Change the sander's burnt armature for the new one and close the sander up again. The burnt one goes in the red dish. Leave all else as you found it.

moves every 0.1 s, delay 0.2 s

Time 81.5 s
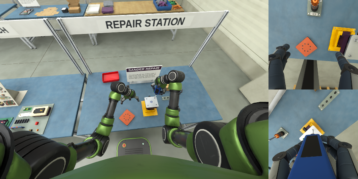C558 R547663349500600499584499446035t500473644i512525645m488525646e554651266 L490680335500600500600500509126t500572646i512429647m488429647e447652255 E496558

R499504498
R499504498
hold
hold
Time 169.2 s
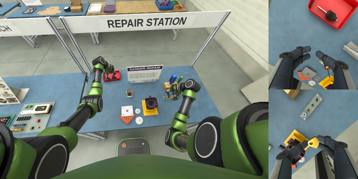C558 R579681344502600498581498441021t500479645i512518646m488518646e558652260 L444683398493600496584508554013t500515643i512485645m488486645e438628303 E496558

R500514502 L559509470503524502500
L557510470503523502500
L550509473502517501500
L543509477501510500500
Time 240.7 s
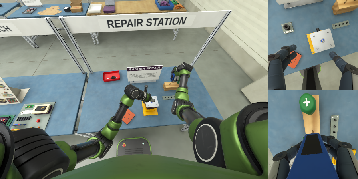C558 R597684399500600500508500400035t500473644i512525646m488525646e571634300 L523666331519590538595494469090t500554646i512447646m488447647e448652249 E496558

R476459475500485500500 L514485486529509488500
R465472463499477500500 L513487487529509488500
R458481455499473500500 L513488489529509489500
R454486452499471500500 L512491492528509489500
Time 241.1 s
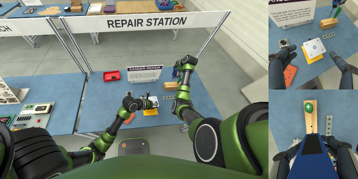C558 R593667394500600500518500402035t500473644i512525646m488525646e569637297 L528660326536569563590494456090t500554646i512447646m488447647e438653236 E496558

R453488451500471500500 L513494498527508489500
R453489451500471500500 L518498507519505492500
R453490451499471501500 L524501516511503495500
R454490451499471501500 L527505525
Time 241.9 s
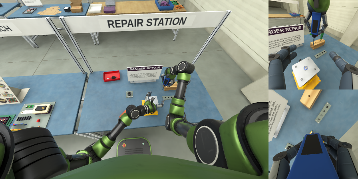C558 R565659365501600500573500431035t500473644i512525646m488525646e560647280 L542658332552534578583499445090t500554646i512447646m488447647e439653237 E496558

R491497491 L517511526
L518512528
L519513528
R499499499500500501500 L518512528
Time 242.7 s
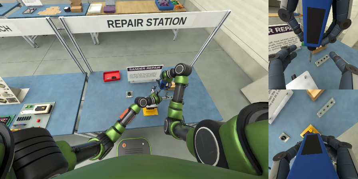C558 R557658357500600500583500444035t500473644i512525646m488525646e558648276 L555667353552534578583499445090t500554646i512447646m488447647e455651255 E496558

hold
hold
hold
hold
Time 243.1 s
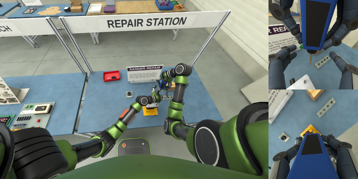C558 R557658357500600500583500444035t500473644i512525646m488525646e558648276 L556668354552534578583499445090t500554646i512447646m488447647e455651255 E496558

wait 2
L504499497
L508499495
L511499494
L509499494
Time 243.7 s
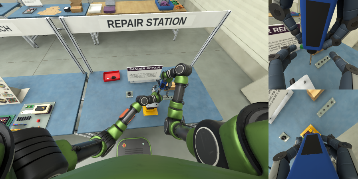C558 R557658357500600500583500444035t500473644i512525646m488525646e558648276 L557668354552534578583499445090t500554646i512447646m488447647e456651255 E496558

L506499495
hold
Li500504501
Li500506501
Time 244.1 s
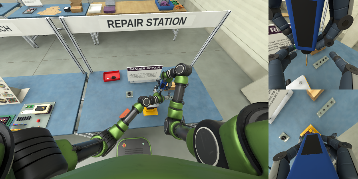C558 R557658357500600500583500444035t500473644i512525646m488525646e558648276 L560668353552534578583499445092t500554646i512444646m488447647e457650256 E496558

Li500507501
Li500508501
L500499498i500509501
L501499497i500509501
Li500510501
Li500509501
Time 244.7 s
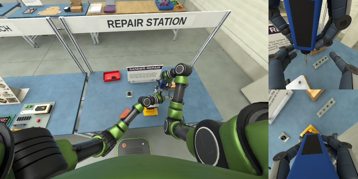C558 R557658357500600499583499444035t500473644i512525646m488526646e558648276 L560668353552534578583499445092t500554646i512443646m488447647e457650256 E496558

Li500502500
Li500501500
hold
L498499499i500501500
L492499503i500501500
L486498504
L480495497i500499500
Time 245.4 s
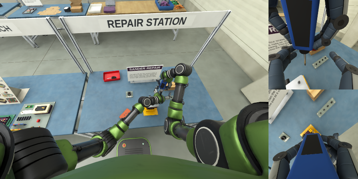C558 R557658357500600500583500444035t500473644i512525646m488525646e558648276 L561668352552534578583499445089t500554646i512448647m488447647e457650256 E496558

L478491486
L477487474i500498500
R498498496 L477485468
R495499487 L479485468
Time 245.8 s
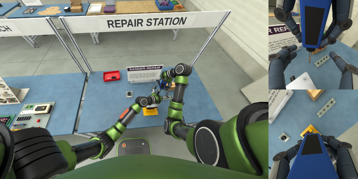C558 R557658357500600500583500444035t500473644i512525646m488525646e558648276 L554665350552534578583499444090t500554646i512448647m488447647e452652251 E496558

R491499476 L481488472500499500500t500505500i500495500m500496500
R488500466500499499500 L481494480495496501500t500513500i500487500m500487500
R486501461 L479500486489493502500t500518500i500482500m500482500
R486501460 L473505490482489503500t500516500i500484500m500484500
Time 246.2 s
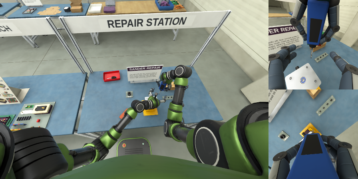C558 R555658353500600500583500444035t500473644i512525646m488525646e557649273 L548662341552535578584499445095t500557646i512445647m488445647e446653245 E496558

R486501460499500500500 L467509491477486504500
R487501463 L464510490474484504500
R488501467 L462510490473484504500
R492500477 L462509491473483504500
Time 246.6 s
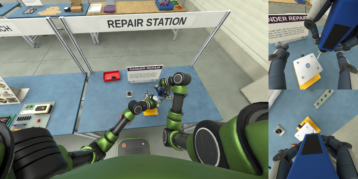C558 R551659340501600499584499445035t500473644i512525646m488525646e555652262 L538664338540553575590492457126t500575646i512426647m488426647e443653241 E496558

L461508493473482504500t500493503
L461508495473481504500t500488505
L461510494472481504500t500488505
L462511494472482504500t500490504
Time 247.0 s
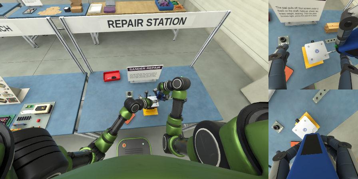C558 R548659333501600500583499445035t500473644i512525646m488525646e553653254 L524669333523579557597487480126t500580643i512426647m488426647e443653241 E496558

L462511491472483505500t500499501
L463511491473483505500t500503499
L463512490473483505500
L465515490473483505500
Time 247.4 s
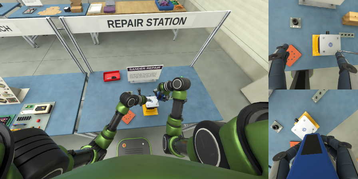C558 R548659333501600499583499445035t500473644i512525646m488525646e553653254 L512673331510593535599489501126t500573647i512426647m488426647e444653243 E496558

L467518490474483504500
L469522489482482503500
L471526488490479501500
L473530486497477501500
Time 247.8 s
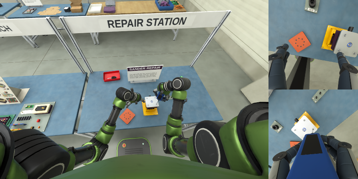C558 R548659333501600499583499445035t500473644i512525646m488525646e553653254 L498680327501600503596499527126t500575646i512426647m488426647e446653247 E496558

L475533484500476500500
L477535484501476500500
L478537485501476500500
L479538487500476501500
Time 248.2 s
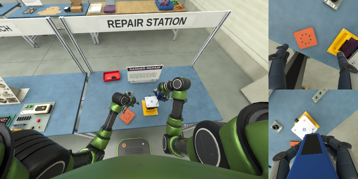C558 R548659333501600499583499445035t500473644i512525646m488525646e553653254 L491689323500600500587500549126t500575646i512426647m488426647e442653239 E496558

L481538488500477501500
L485539490501482501500
L489540492501489500500
L494539495
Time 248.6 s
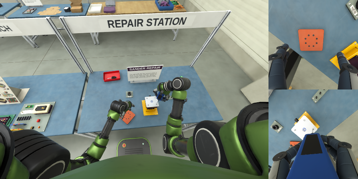C558 R548659333501600499583499445035t500473644i512525646m488525646e553653254 L484702319500600499570501571126t500575646i512426647m488426647e437652229 E496558

L497535497
L499524498
hold
hold
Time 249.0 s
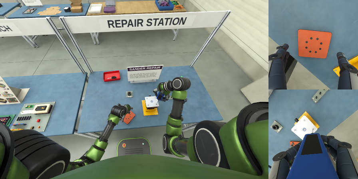C558 R548659333501600499583499445035t500473644i512525646m488525646e554653254 L482715318500600500565500576126t500575646i512426647m488426647e436652226 E496558

hold
hold
L500499499
hold
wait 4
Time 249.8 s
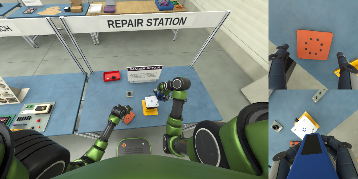C558 R549659333501600499583499445035t500473644i512525646m488525646e553653254 L482717318500600500565500576126t500575646i512426647m488426647e436652226 E496558

R500499499 L500500499
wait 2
R501502498499500499500
R502504497
R502507497
R501507497
R500507498
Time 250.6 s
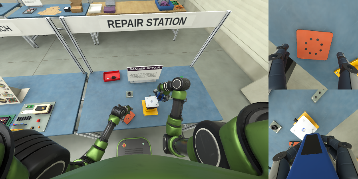C558 R549661333501600498583498445035t500473644i512525646m488525646e553653254 L482717318500600500565500576126t500575646i512426647m488426647e436652226 E496558

R500507498
hold
hold
hold
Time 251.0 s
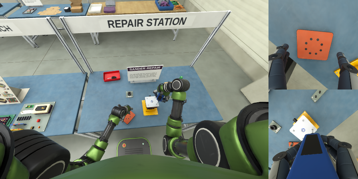C558 R549662333501600498583498445035t500473644i512525646m488525646e553653252 L482717318500600500565500576126t500575646i512426647m488426647e436652226 E496558

R500505500
hold
hold
R500505499
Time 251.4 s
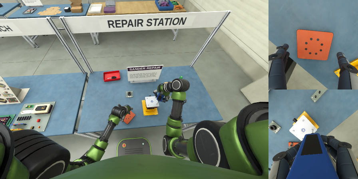C558 R549663333502600498583498445035t500473644i512525646m488525646e553653252 L482717318500600500565500576126t500575646i512426647m488426647e436652226 E496558

hold
hold
hold
R500505499
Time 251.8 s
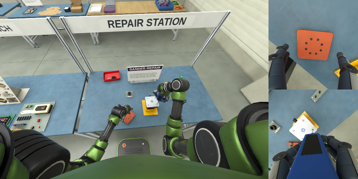C558 R549663333502600498583498445035t500473644i512525646m488525646e553653253 L482717318500600500565500576126t500575646i512426647m488426647e436652226 E496558

hold
R500505499
hold
R501506499
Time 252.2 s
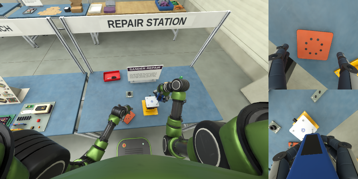C558 R549663333502600498583498445035t500473644i512525646m488525646e553653252 L482717318500600500565500576126t500575646i512426647m488426647e436652226 E496558

hold
hold
hold
hold
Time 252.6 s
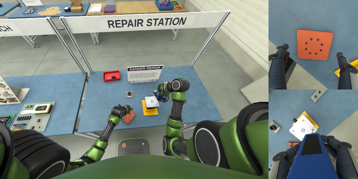C558 R549663333502600498583498445035t500473644i512525646m488525646e553653252 L482717318500600500565500576126t500575646i512426647m488426647e436652226 E496558

hold
hold
hold
hold
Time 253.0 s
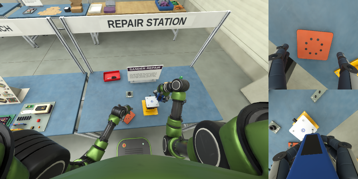C558 R549663333502600498584498445035t500473644i512525646m488525646e553653252 L482717318500600500565500576126t500575646i512426647m488426647e436652226 E496558

hold
hold
hold
hold
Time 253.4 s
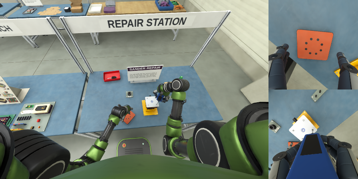C558 R549663333501600498584498446035t500473644i512525646m488525646e553653253 L482717318500600500565500576126t500575646i512426647m488426647e436652226 E496558

hold
R500505499
hold
hold
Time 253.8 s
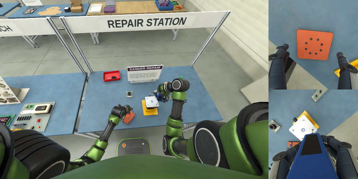C558 R549663333501600498584498446035t500473644i512525646m488525646e553653253 L482717318500600500565500576126t500575646i512426647m488426647e436652226 E496558

L501500500
hold
hold
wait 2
R501505499500495500500
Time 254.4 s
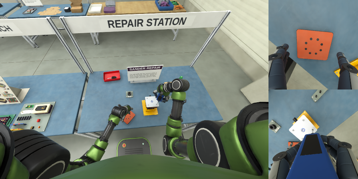C558 R549663333501600498584498446035t500473644i512525646m488525646e553653252 L482717318500600500565500576126t500575646i512426647m488426647e436652226 E496558

R501503499500489500500
R501496499500489500500
R499489500499494500500
R492485505499501500500
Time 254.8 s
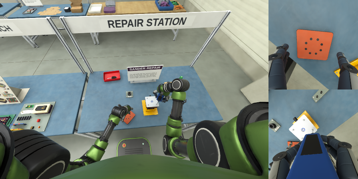C558 R549663333501600498587498450035t500473644i512525646m488525646e554653253 L482717318500600500565500576126t500575646i512426647m488426647e436652226 E496558

R482484512500506499500
R472488518500509499500
R465493522500510500500
R465498523500507500500
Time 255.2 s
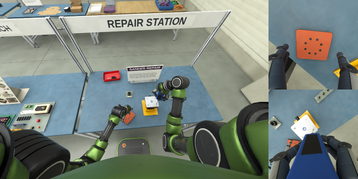C558 R547660334501600498588498453035t500473644i512525646m488525646e553652257 L482717318500600500565500576126t500575646i512426647m488426647e436652226 E496558

R467501522501504500500
R471502520
R474502516
R483501510
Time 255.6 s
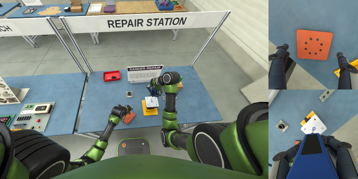C558 R534659343502600497583497445035t500473644i512525646m488525646e552651265 L482717318500600500565500576126t500575646i512426647m488426647e436652226 E496558

R491500504
hold
hold
hold
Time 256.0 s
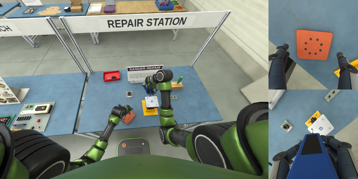C558 R529660347502600498583497445035t500473644i512525646m488525646e550651267 L482717318500600500565500576126t500575646i512426647m488426647e436652225 E496558

hold
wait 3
R500502500500500501500
R501506500
R501509500501500501500
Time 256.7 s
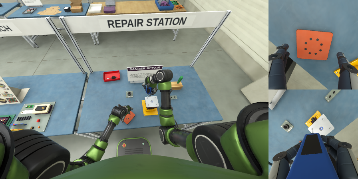C558 R529660347502600498583497445035t500473644i512525646m488525646e551651267 L482717318500600500565500576126t500575646i512426647m488426647e436652226 E496558

R501509500
R500506499
hold
hold
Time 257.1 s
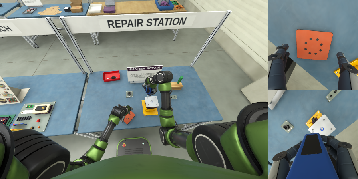C558 R529662348501600499583499445035t500473644i512525646m488525646e551651266 L482717318500600500565500576126t500575646i512426647m488426647e436652226 E496558

hold
hold
R501504499
hold
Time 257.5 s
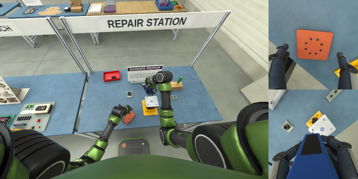C558 R529662348501600499583499445035t500473644i512525646m488525646e551651266 L482717318500600500565500576126t500575646i512426647m488426647e436652226 E496558

R501504498 L500499499
hold
R501505498
hold
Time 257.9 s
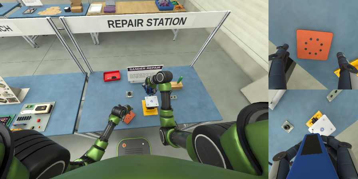C558 R529663348500600499583499445035t500473644i512525646m488525646e551651266 L482717318500600500565500576126t500575646i512426647m488426647e436652226 E496558

hold
hold
R501505498
hold
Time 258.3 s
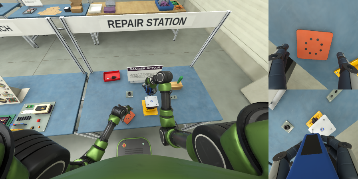C558 R529663348500600499583499445035t500473644i512525646m488525646e551651266 L482717318500600500565500576126t500575646i512426647m488426647e436652226 E496558

hold
R501505498
hold
hold
